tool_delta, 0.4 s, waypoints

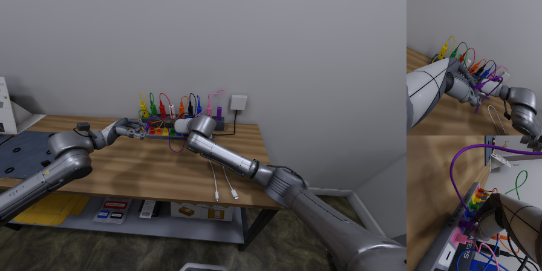R -91 494 591, 7 65 76, -100 0 9, 3, tips 16 37 134, 17 64 136, 7 49 68, -11 46 60. L -217 374 436, 93 34 14, 16 0 -99, 0, tips 18 -40 122, 19 -62 123, 7 -49 68, -11 -47 60. Base. Head 4 42. Camera 554, 0 67 74, 100 0 0

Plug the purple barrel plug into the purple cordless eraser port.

R511498510501501500497t504536483i508462480m500500500r500499500 L500499500500500500500t499490496i502509495m500501501r500501500 B500500500 E500500
